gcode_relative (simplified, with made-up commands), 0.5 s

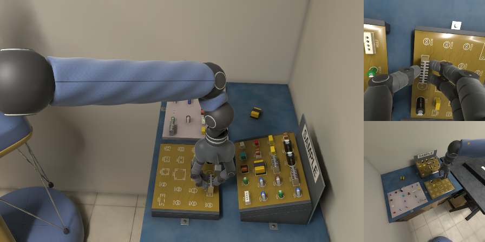R 374 -866 64, -1 2 -100, -66 75 2, 13, tips 0 -19 177, 15 17 178, -15 16 178. Base. Camera -195 -1270 928, 55 50 -67, 68 -73 0

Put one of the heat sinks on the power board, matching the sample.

G91 G1 X0.0 Y0.7 Z-6.8 A0.0 B0.0 C0.0 S0.0
